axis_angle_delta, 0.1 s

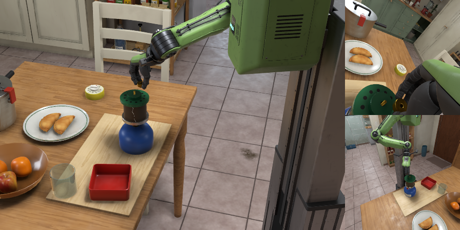R 318 -434 269, 1 -8 -100, 50 -86 8, 19, tips 15 30 124, 24 64 125, 6 63 125, -10 42 56. Base. Camera 425 953 1086, -13 -82 -56, -99 15 1

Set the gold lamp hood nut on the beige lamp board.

position: -0.7 0.0 0.2; rotation: 0.15 -0.99 0.02 0.5; gripper: 0.4; thumb: 0.0 0.8 -0.2; index: -0.1 -0.4 -0.1; middle: 0.0 -0.5 -0.2; ring: 0.0 -0.1 0.0
base: -4.5 0.1 -1.5
